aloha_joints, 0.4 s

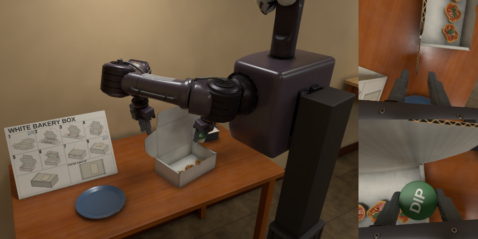R joints 52 35 -70 97 -75 -45 134, 498 -113 130, 31 1 -95, 5 -100 0, 54. L joints 98 40 -107 88 -70 12 55, 538 173 247, 1 -17 -98, -100 -9 0, 30. Torso joints 856. Base. Camera -447 799 876, 69 -57 -44, -63 -78 2
[1.711, 0.695, -1.872, 1.545, -1.218, 0.213, 0.955, 0.27, 0.907, 0.606, -1.223, 1.685, -1.304, -0.777, 2.335, 0.49, 0.856, 0.000, 0.000, 0.000]

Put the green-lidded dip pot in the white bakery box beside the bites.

[1.713, 0.693, -1.871, 1.545, -1.220, 0.214, 0.957, 0.27, 0.898, 0.380, -1.342, 1.428, -1.105, -0.816, 2.213, 0.46, 0.856, 0.000, 0.000, 0.000]
